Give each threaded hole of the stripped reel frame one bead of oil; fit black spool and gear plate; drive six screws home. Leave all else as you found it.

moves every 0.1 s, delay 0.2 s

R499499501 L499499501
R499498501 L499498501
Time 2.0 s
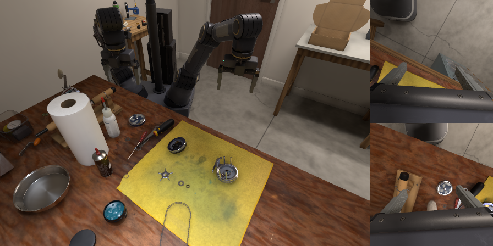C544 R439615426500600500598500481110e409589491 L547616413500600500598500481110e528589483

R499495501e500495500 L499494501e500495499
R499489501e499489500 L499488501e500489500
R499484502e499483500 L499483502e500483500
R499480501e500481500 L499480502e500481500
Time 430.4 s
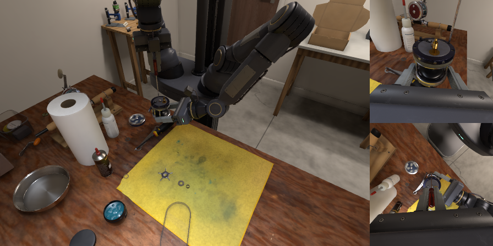C544 R474593409500600500593500538011e459528486 L475635401409534525527501596069e573552400

R499499500499441500500
R499500500499441500500e491503496
R500500500500440500500
R501499500500439500500
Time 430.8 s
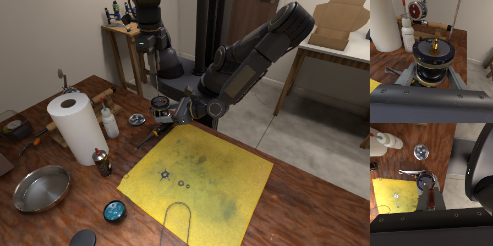C544 R474593408500600500529500596011e453529484 L475635401409534525527501596069e573552400

R500499500500438500500
R500499501500439500500
R501499501500441500500
R502499501499439500500
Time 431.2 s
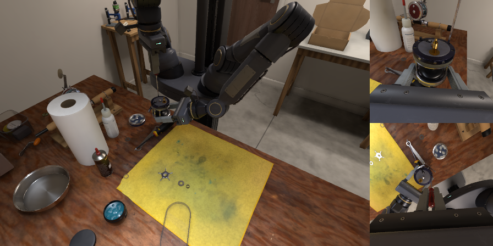C544 R474593408500600500442500582011e449531482 L475635401409534525527501596069e573552400

R502500501499440500500
R501500501500444500500
R500499501500465500500e497502496
hold
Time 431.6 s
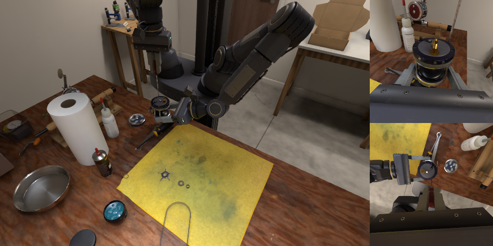C544 R475593408500600500400500507011e444533480 L475635401409534525527501596069e573552400

hold
R500500502500500500500
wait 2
R500502502
R499505502500504500500
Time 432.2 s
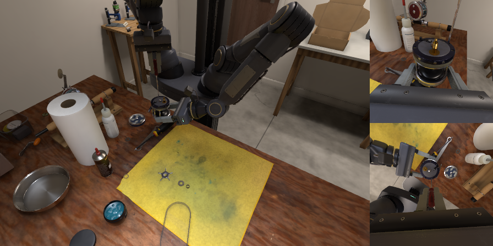C544 R475593407500600500401500485011e443534480 L475635401409534525527501596069e573552400

R499504502500525500500
R498502502500547500500
R498501502500558500500
R498501503500560500500
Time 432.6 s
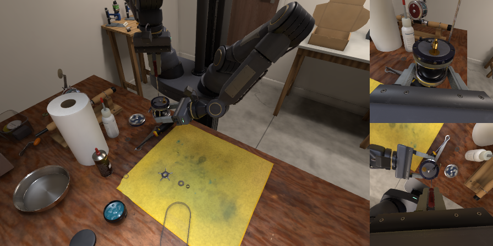C544 R475594407500600500400500501011e444533480 L475635401409534525527501596069e573552400

R499501503500560500500
R499501503500561500500
R499501503500561500500
R499501503500561500500
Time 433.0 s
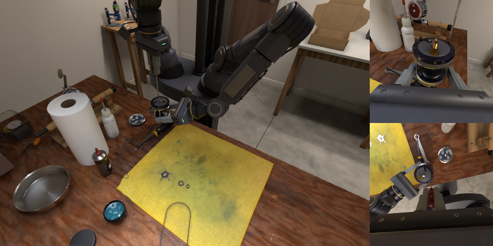C544 R474594408500600500436500577011e448531482 L475635401410534525527501596069e573552400

R500501503500560500500
R500501504500560500500e515496505
R500501504500561500500
R501501503500560500500
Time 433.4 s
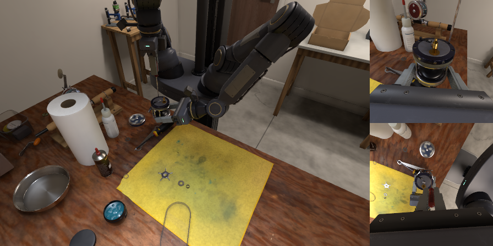C544 R474594408500600500520500598011e452530484 L475635401410534525527501596069e573552400

R501501502500562500500
R501501502500560500500
R502501502500561500500
R502501502500561500500
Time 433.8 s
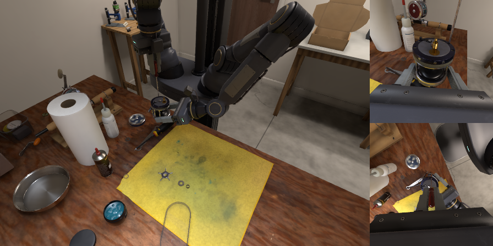C544 R474594409500600500589500545011e458528486 L475635401410534525527501596069e573552400

R501501502500560500500
R501501501500562500500
R501501501500561500500e519500500
R501501501500561500500
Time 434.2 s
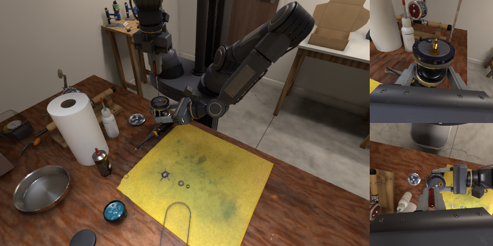C544 R475594409500600500591500458011e464527487 L475635401409534525527501596069e573552400

R501501500500560500500
R500502500500560500500
R500501500500561500500
R500501500500561500500
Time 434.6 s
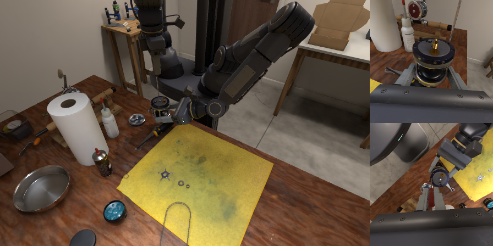C544 R475594409500600500524500403011e471528487 L475635401409534525527501596069e573552400

R499501500500561500500
R499501501500561500500e523505496
R499501501500561500500
R499501501500557500500
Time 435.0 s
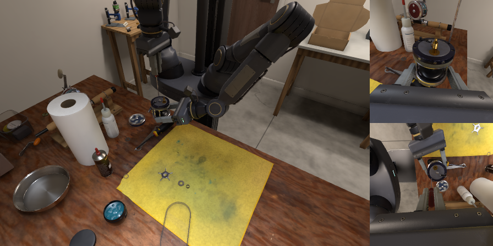C544 R475594408500600500439500421011e478529486 L475635401410534525527501596069e573552400

R499498501500536500500
R499495502500510500500
R501495502500478500500
R501497502500453500500
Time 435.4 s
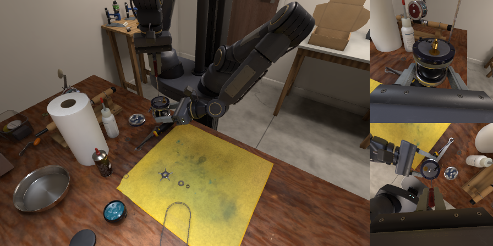C544 R475594408500600500401500483011e486531485 L475635401409534525527501596069e573552400

R500499502500442500500
R501499503500440500500
R501499503500441500500
R500499504500440500500
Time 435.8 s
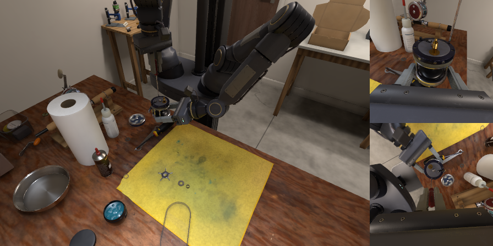C544 R475593408500600500426500433011e480529486 L475634401409534525527501596069e573552400

R500499504500439499500
R500499503500439499500
R499499503500439500500e486499500
R498500503499439500500
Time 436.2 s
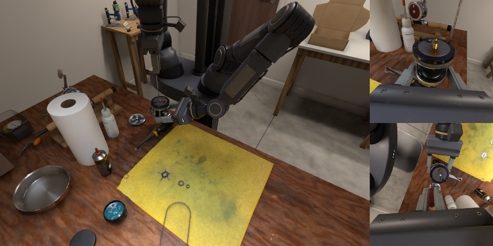C544 R475593409500600500504500400011e472528487 L475635401409534525527501596069e573552400

R499500503500440500500
R498499502500440500500
R498499502500439500500
R498499502500439500500
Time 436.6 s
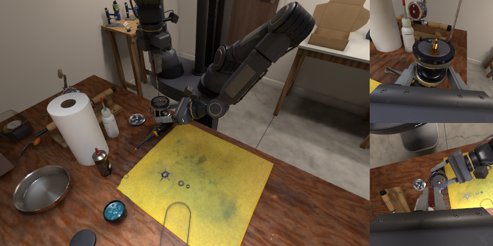C544 R475593409500600500581500441011e466527487 L475635401409534525527501596069e573552400

R498499501500439500500
R498499501499439500500
R498499501499440500500e490502498
R499499501500440500500
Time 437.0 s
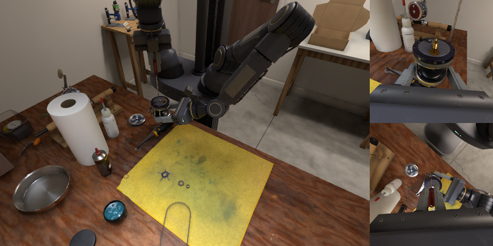C544 R474593409500600500596500527011e459528486 L475635401409534525527501596069e573552400

R499499500500440500500
R499500499500438500500
R500500500500440500500
R500499500500441500500
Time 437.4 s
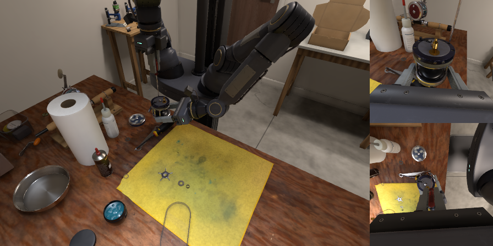C544 R474593409500600500538500592011e454529485 L475635401409534525527501596069e573552400

R500499500499439500500
R501499500499440500500
R501500501500440500500
R501500501500441500500e493504495
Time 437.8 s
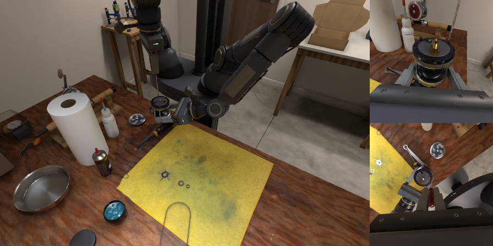C544 R474593408500600500452500588011e449531482 L475635401409534525527501596069e573552400

R502499501500439500500
R502499502500443500500
R501499502500465500500
hold
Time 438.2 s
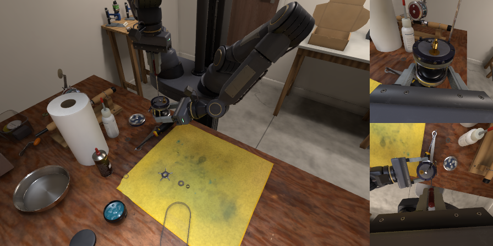C544 R474593408500600500401500517011e445533480 L475635401409534525527501596069e573552400

hold
R500500502500500500500
hold
hold
R499502501
